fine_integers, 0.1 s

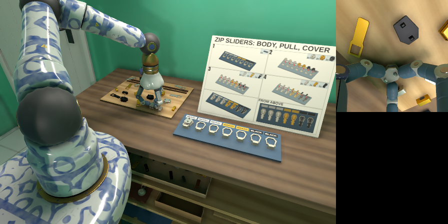R 497 7 16, 0 0 -100, 38 -93 0, 22, tips 0 -20 132, 16 9 132, -16 10 132. Base. Camera -166 -344 496, 76 33 -57, 39 -92 -2
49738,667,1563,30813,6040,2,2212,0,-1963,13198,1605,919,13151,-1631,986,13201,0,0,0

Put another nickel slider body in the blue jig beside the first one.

49732,665,1545,30817,6055,18,759,0,-1665,13092,1340,766,12997,-1283,765,12986,0,-1,0
